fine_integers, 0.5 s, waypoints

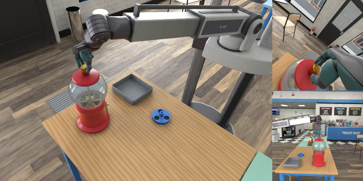R 682 -492 350, 2 0 -100, -32 -95 -1, 35, tips 15 23 121, 24 73 123, 6 72 123, -8 31 78, -18 32 70. Base. Camera 1153 -5 835, -65 -34 -68, -49 87 3
68158,-49242,34976,-30956,5032,-239,3505,1526,2251,12147,2367,7270,12296,587,7242,12313,-841,3100,7807,-1840,3207,7022,0,0,0

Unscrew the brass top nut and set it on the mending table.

68166,-49301,35053,-30025,9166,-85,1796,1633,3634,11847,2318,6336,12200,585,6162,12067,-840,3100,7653,-1790,3226,6984,-2,1,1
